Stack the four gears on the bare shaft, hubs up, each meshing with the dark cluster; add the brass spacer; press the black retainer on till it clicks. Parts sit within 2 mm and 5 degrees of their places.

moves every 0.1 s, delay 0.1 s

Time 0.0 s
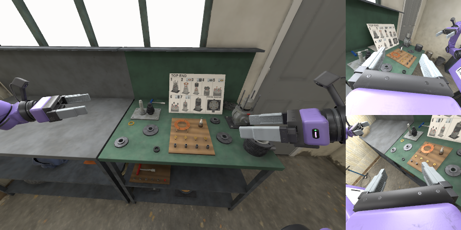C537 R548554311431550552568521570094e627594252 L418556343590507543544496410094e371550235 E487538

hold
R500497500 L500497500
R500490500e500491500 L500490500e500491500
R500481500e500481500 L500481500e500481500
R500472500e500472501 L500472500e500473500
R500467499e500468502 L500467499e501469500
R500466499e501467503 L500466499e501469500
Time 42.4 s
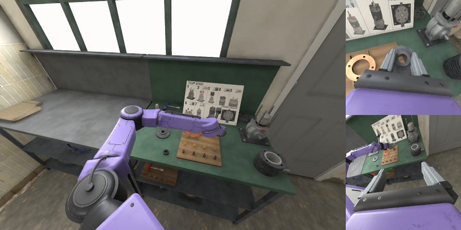C537 R593553234504550587596521484094e590593135 L564618378553560560575501434043e454578348 E543538

L441474540500494499500
L439479541501493499500
L438486542501493500500
L438491542501493500500
L438495542500493500500
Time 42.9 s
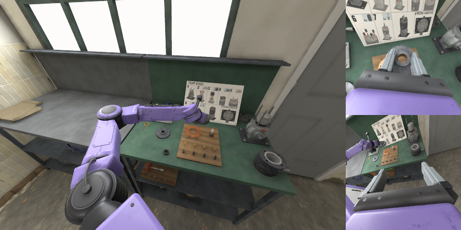C537 R593554234504550587596521484094e590593135 L541610393548559565580500440043e434575344 E543538

L437497542500493500500
L437497542500493500500
L437498542501493500500
L437498541501493500500
L437499541501493500500
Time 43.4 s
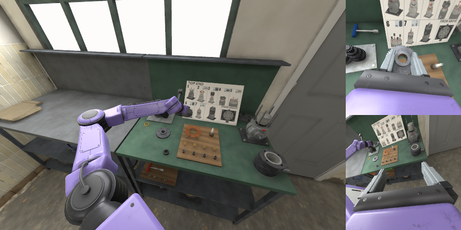C537 R593553234504550587596521484094e590593135 L517609410542560569585500448043e419576338 E543538

L437498541501493500500
L437498541501493500500
L438498541501493500500
L438499541501493500500
L439499540500493500500
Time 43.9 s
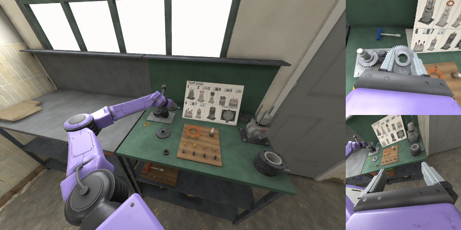C537 R593553234504550587596521484094e590593135 L492609427535559572590501456043e410577332 E543538

L440499539500493500500
L446499535500494500500
L453500530501495500500
L466503521501496500500
L478505513
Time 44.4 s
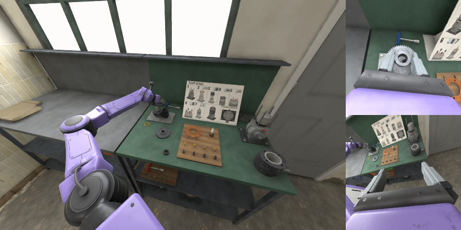C537 R593553234504550587596521484094e590593135 L471610441529560575593500463043e408578330 E543538

L489505506
hold
hold
L500499499
hold
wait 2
